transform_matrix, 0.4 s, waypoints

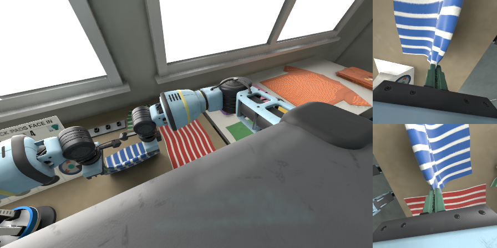R 400 -9 925, 6 5 -100, 100 -1 6, 3. L 395 197 926, 5 14 -99, -100 1 -5, 3. Base. Head -25 50. Camera 89 -32 1433, 58 -27 -77, -42 -91 0
right matrix: 0.005 0.998 0.058 0.400 0.999 -0.008 0.052 -0.009 0.053 0.058 -0.997 0.925; gripper: 0.003
left matrix: -0.007 -0.999 0.053 0.395 -0.990 0.014 0.137 0.197 -0.137 -0.052 -0.989 0.926; gripper: 0.003
base: 0.000 0.000 0.000
head: -0.435 0.874

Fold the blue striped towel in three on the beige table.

right matrix: 0.009 0.992 0.129 0.376 0.999 -0.015 0.048 -0.009 0.050 0.128 -0.990 0.896
left matrix: -0.010 -0.992 0.126 0.372 -0.990 0.027 0.135 0.197 -0.137 -0.124 -0.983 0.896
head: -0.433 0.875
